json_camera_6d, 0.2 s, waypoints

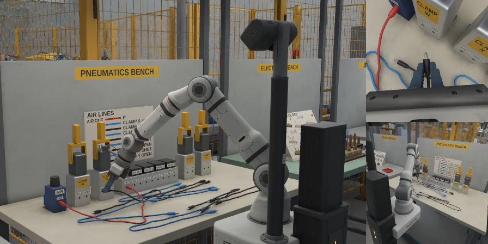R -313 274 1906, -50 85 18, 11 -15 98, 12. Base. Camera 633, 0 -99 -15
{"arm": {"position": [-0.313, 0.274, 1.906], "rotation": [-0.862, -0.507, 0.017, 0.107, -0.148, 0.983], "gripper": 0.012}, "base": [0.000, 0.000, 0.000]}

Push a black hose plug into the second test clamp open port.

{"arm": {"position": [-0.297, 0.271, 1.918], "rotation": [-0.833, -0.528, 0.164, 0.278, -0.143, 0.950], "gripper": 0.000}, "base": [0.000, 0.000, 0.000]}
